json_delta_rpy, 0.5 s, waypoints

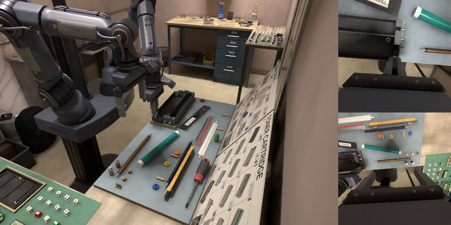R 442 -224 260, 0 0 -100, 0 -100 0, 110. L 390 4 83, 1 0 -100, 1 -100 0, 11. Base. Camera 818 -738 636, -36 75 -55, 91 42 -2

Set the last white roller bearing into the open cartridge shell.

{"right": {"position": {"x": -0.1, "y": 0.2, "z": 0.0}}, "left": {"position": {"x": 0.0, "y": 0.2, "z": -13.6}, "grip": 0.07}, "base": {"forward": 0.0, "left": -0.1, "turn_left": 0.0}}
